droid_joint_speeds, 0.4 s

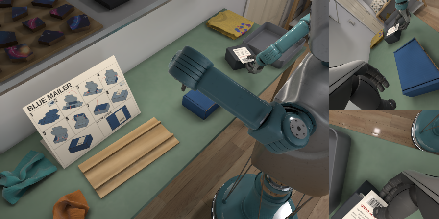R joints 78 68 -116 127 22 -73 -65, 409 -390 857, 79 -51 -34, -29 18 -94, 22, tips 15 28 125, 21 65 125, 4 65 126. L joints 124 15 -144 99 -45 8 149, 510 44 958, 13 4 -99, -32 95 0, 30, tips 15 -24 124, 21 -69 125, 4 -69 126. Torso joints 323. Base. Camera 36 785 1856, 39 -50 -77, -78 -63 1

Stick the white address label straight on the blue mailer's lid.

[0.00, 0.00, 0.00, -0.01, 0.00, 0.01, 0.00, 0.85, 0.000, 0.010, 0.001, 0.000, -0.010, 0.000, 0.000, -0.013, 0.000, 0.00, 0.00, 0.00, 0.00, 0.00, 0.00, 0.00, 0.69, 0.000, 0.000, 0.000, 0.000, 0.000, 0.000, 0.000, 0.000, 0.000, 0.000, 0.000, 0.000, 0.000]
